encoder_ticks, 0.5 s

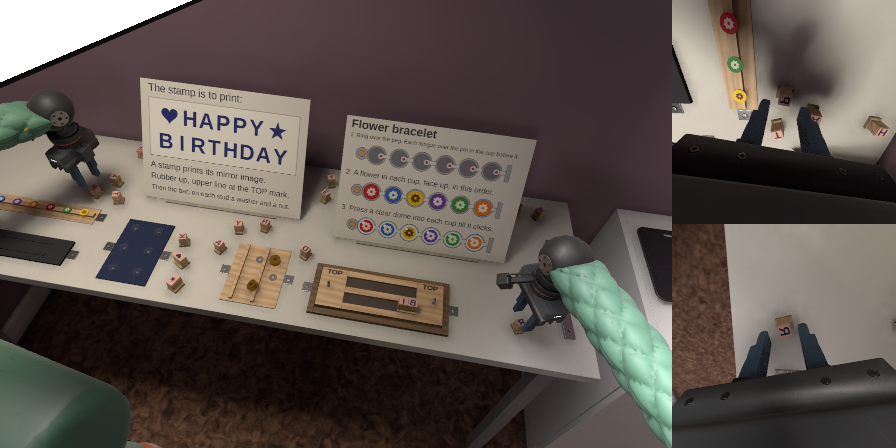R joints 89 86 -93 114 88 -86 -87, 607 -577 859, 0 1 -100, 91 42 0, 36. L joints 92 71 -95 105 -91 87 -64, 722 502 870, 0 0 -100, 99 -12 0, 36. Torso joints 557. Camera 58 -281 1724, 62 13 -78, 24 -97 3
3062,3029,989,3348,3053,1072,1064,36,3092,2861,970,3238,1018,3033,1321,36,557

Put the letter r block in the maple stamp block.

3032,3024,978,3341,3036,1108,1054,36,3092,2861,970,3238,1018,3033,1321,36,557
